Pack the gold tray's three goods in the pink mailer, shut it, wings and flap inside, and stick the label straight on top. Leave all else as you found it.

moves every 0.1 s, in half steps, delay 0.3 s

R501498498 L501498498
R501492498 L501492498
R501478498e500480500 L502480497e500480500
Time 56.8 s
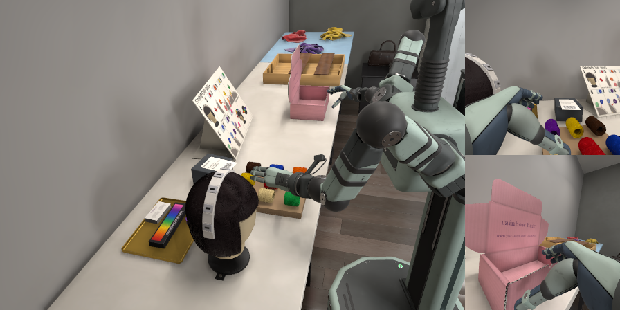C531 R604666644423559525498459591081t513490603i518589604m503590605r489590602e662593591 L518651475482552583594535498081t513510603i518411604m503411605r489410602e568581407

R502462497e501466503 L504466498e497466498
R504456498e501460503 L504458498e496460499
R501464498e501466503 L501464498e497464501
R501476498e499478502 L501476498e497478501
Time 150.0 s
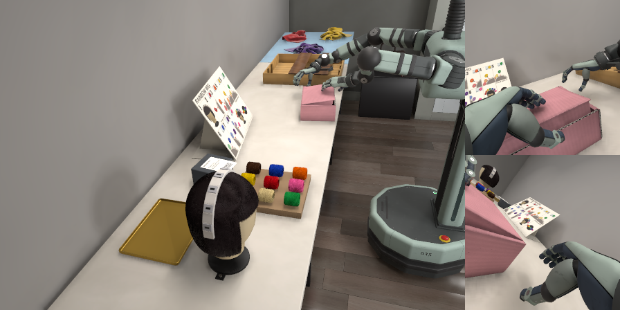C531 R582676718466585460417453471060t512503605i518575606m503576606r490577602e679619728 L612664672490576564595527484065t514496605i518423605m504415606r489411602e621603580

L503502499501500503500m500501500r500503500
L504514498500500507500m500505500r500506500
L505526496502500511500t500499500r500506500
L505534496501500513500m500504500r500506501
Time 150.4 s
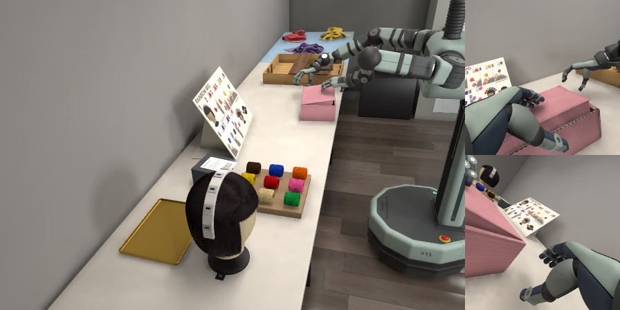C531 R582676718466585460417452471060t512503605i518575606m503576606r490577602e679619728 L612664672490577563595526484078t513504605i518418605m504410606r489410602e621603580

L504536498501500513500i500501500m500499500
L504524498500500507500t500495501i499503501m499500500r499504501
L504510498501500503500t500489501i499506501m500502500
Lt500486501i500507501m500504500
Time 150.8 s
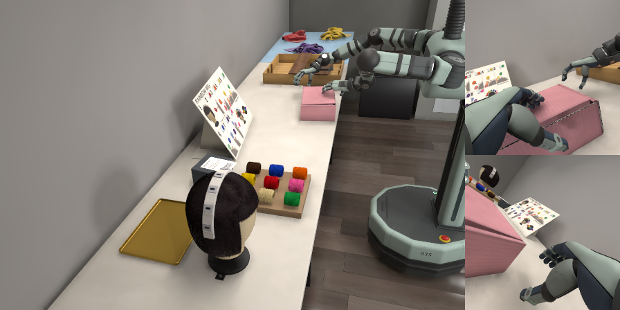C531 R582676718466585460417453471060t512503605i518575606m503576606r490577602e679620728 L613670672482575564592535484074t513503605i518418605m504415606r490414601e621605583

Lt500488500i500506500
R503494499 L502500497500500500500t499510499i500494499m500501500
R504476505 L504492491501498510500i500492499m500499500r498505501
R508454510498500499500 L505482482503496521500t500510499i500496499m500502500r498509501
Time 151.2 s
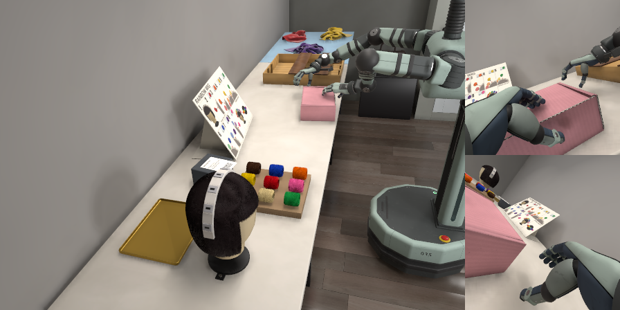C531 R582676718466585460417452471060t512503605i518575606m503576606r490577602e679620728 L613671672481574564591537484057t513491606i518425606m503418606r491413601e621606584

R520446506492504494500 L501482467503498524500t500505499i500498500m500500499r499503501
R533450501483508489500 L495488451504498519500t500501500i500500499m500501500
R541456496478512486500e543462526 L491492441503498514500i500499500r501498500
R541460493476514482500r500499500e544466524 L487496441502500511500
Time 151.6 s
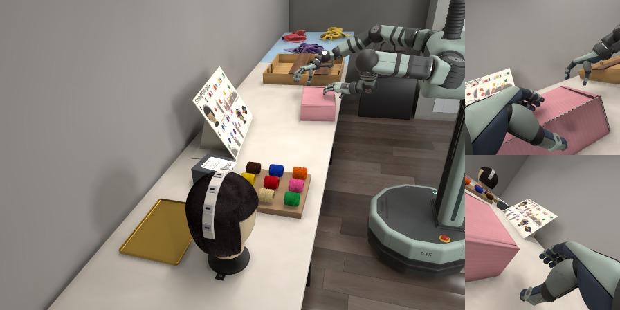C531 R583670720466584459416453472060t512503605i518575606m503576606r490577602e680616729 L613669669472571565587546486071t512502605i517419605m503418606r489420602e621606584

R537464491478512483500t500502500i500501500m500499500 L482498459502500508500
R533472493480510487500t501508500i500497500m500497500r500498500 L479498481
R529476493482510488500t500501500i500499500m500498500 L476500496
R526476493484508487500t500505500i500498500m500498500r500498500 L476498503
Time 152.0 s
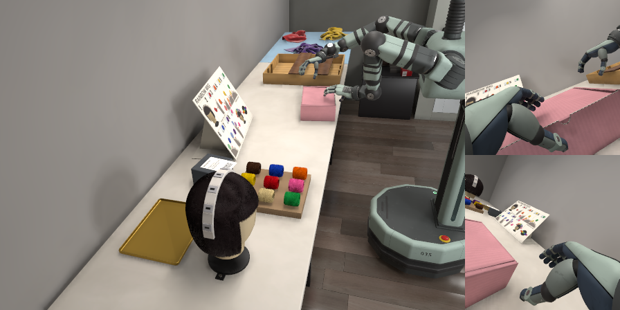C531 R592660718472580447409460489060t512503605i518576606m503576606r490576602e691605735 L609668657465566566582556487072t512503605i518418605m503419606r490418602e629589593

R528476494486508488500t500513499i499493500m500495499 L479498506
R529476493485508490500t500500499i500499500m500498500r500497500 L481498504
R527476492485508490500t500499500m500499500r500498500 L479498506t500499500
R526478493483508489500t500494500i500500499r500497500 L479498506
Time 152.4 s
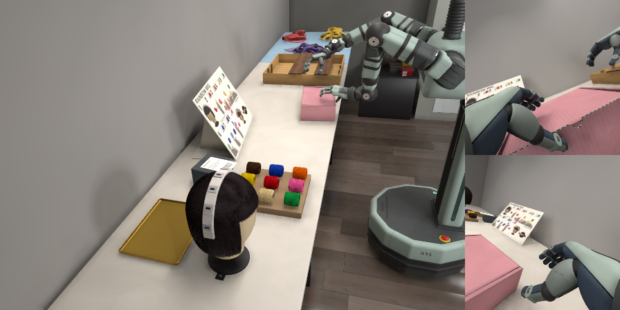C531 R597656717474575439406467499053t513508605i518574606m503573606r490574602e696602737 L605668657465566566582556488073t512504605i518418605m503419606r490418602e632585598

R526476493483508489500 L479500506t501498500
R525478495485508490500r500499500 L479498506
R517486497m500499500 L487498501
R508494496 Lt500498500
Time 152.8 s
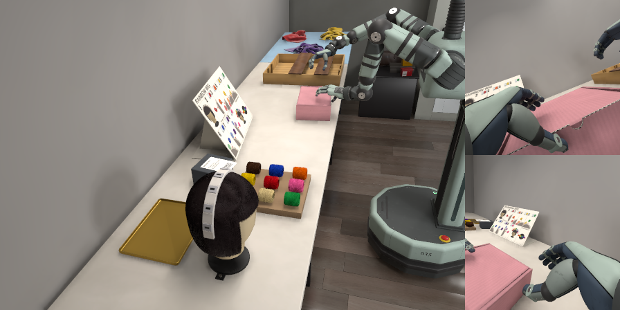C531 R603651716476569432404475509050t513509605i518571605m503571605r490572602e703599739 L600668659465567566582556488073t512504605i518418605m503419606r490418602e636584603

R502498497501500498500 Lt500499499
hold
hold
hold
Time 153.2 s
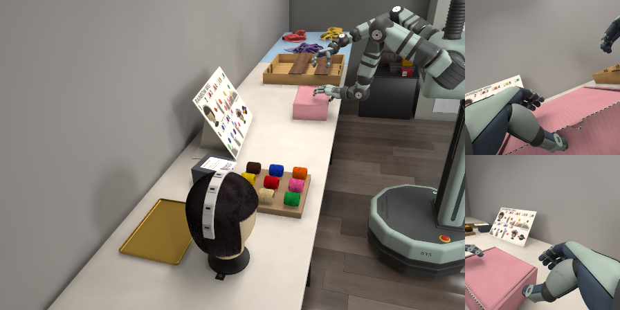C531 R605649716476567429403479513050t513508604i517570605m504571605r490571602e707598740 L598668660465567566582556488072t513503605i518418605m503419606r490418602e637583605

hold
R502496497 Lt499499501
R503494495
hold
R503498495
hold
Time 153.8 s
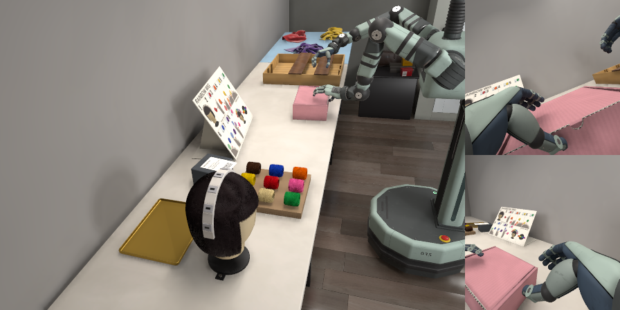C531 R606649715477567430403479513049t513508604i517570605m504570605r490571602e708598740 L598668659465567566582556488072t513503604i518418605m503419606r490418602e637583605

hold
hold
Le489506488
L501500498e475512466
Le468516457
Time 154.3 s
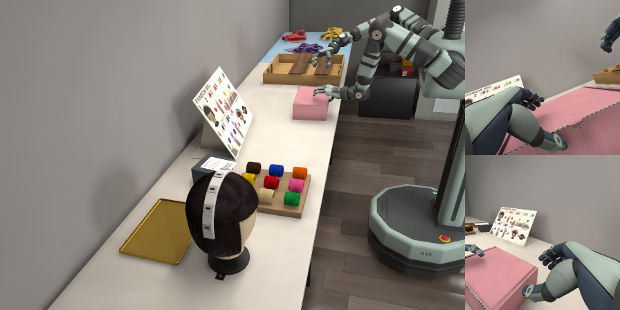C531 R606649715477567430403479513049t513508604i517570605m504570605r490571602e708598740 L598668659465567566582556488072t513502604i518418605m503419606r490418602e637583605

Lt500500501e470520456
Lt499500500e472524459
Le473528461
L501500498t500499500e473534458
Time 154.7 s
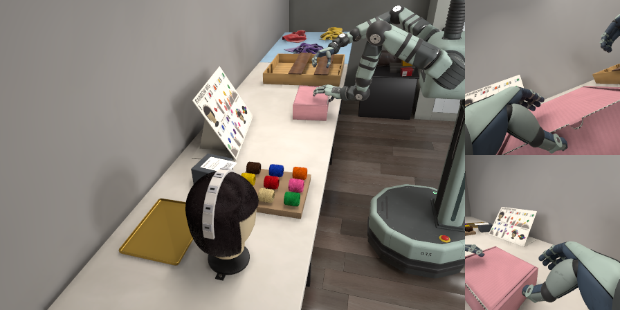C531 R606649715477567430403479513049t513508604i517570605m504570605r490571602e708597740 L598668659464567566582556488072t513502604i518418605m503419606r490418602e633585599

Lt500499500e472540455
Le473544453
Le476548453
L502500497e477556451
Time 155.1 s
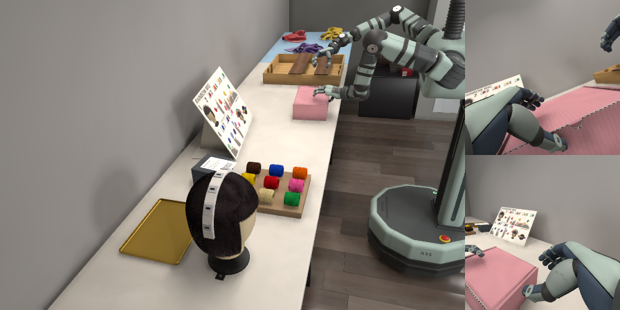C531 R606649715477567430403479513049t513508604i517570605m504570605r490571602e708598740 L598668660464566566582556488072t512503605i518418605m503419606r490418602e626591589

Le480562451
Le484568448
L501500498e488574449
Le495562461
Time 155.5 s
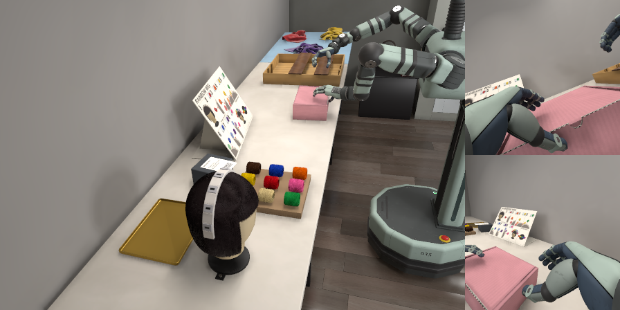C531 R606648715477567430403479513049t513508604i517570605m504570605r490571602e708597740 L598668660464566566582556488072t512502605i518418605m503419606r490418602e620604575

L501500496
Lt501500500
hold
hold
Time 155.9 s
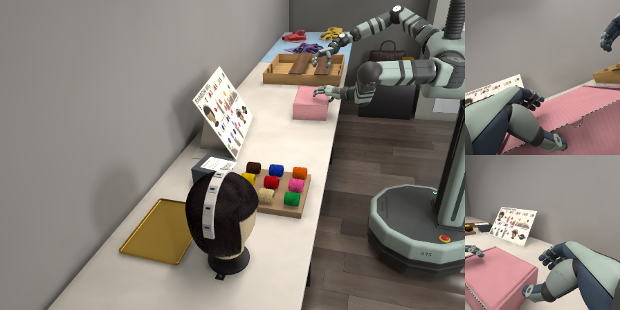C531 R606648715477567430403479513049t513508604i517570605m504570605r490571602e708597740 L598668660464566566582556488072t512502605i518418605m503419606r490418602e619615568

R488494485507512504500t500501500r500499500 L512474486
R473490472516524508500i500499500m500499500r500498500 L521448476t500496501i500502501r500503500e504480457
R469488467521528509500t500505500i500497500 L521440468501500498500t500482501i500509501m500505500e508482438
R469492467521528509500t500501500i500499500m500499500 L516446465501502496500t501473499i500515501m500508499r500505500
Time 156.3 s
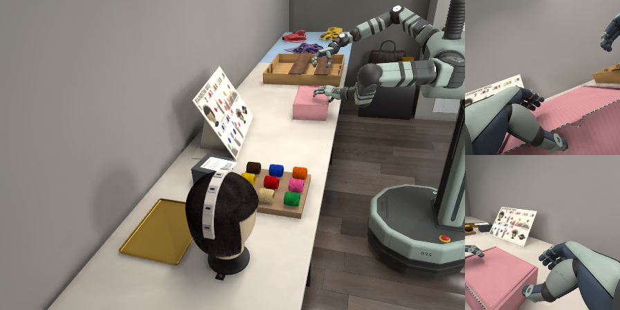C531 R606649715477567430403479513049t513508604i517570605m504570605r490571602e708598740 L597668659464566566582556488072t513503605i518418605m503419606r490418602e619615568

R466496468519528508500m500499500 L506454466503504492500t500502499i500499499m500502500r500501500
R466500468519528508500t500499500m500499500 L498464463504504486500t499509499i500497499m500502500r500504500
R467502466521530509500 L489472459507506483500t499510499i500498499m500502500r500504500
R469502467521530509500 L483476457506506480500t500500499i500502499m500505500r500504500e531494429
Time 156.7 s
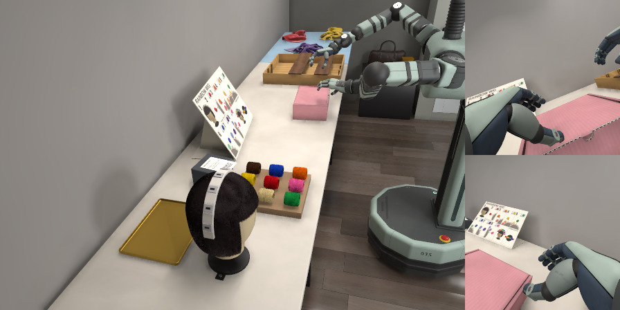C531 R599647710460573445408471527045t513511604i517568605m504570605r490569602e705593737 L601657654466566566583555488051t513488606i517426607m504423605r490421602e621611556

R468504469521528509500 L481480456507508478500i500503500m500505500r500505500e531490439
R468506469519528508500t500501500i500499500r500499500 L478482457507508478500t500496500i500504500m500505500r500505500e532486445
R466508468518528509500m500499500 L477482458507508478500t500496500i500505500m500505500r500505500e531488453
R466506468519528511500 L477482458507508476500t500495500m500505500r499505500e531492458
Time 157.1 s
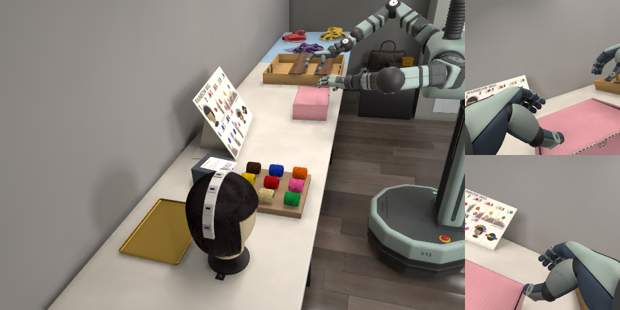C531 R591648704446577466418461541046t513510604i517569605m504569605r490569602e696588731 L599650646476567571588546486056t513494605i517426605m504426605r490426602e626610539

R466506468521528509500 L478482457507508476500t500495500i500505500m500505500r499505500
R466504468521528509500 L478480457507508478500t500496500i500505500m500505500r500505500
R465504469521530509500 L479480459509508479500t500496500i500505500m500505500r500505500
R465506469519530511500 L479480459507508478500t500496500i500505500m500505500r500505500
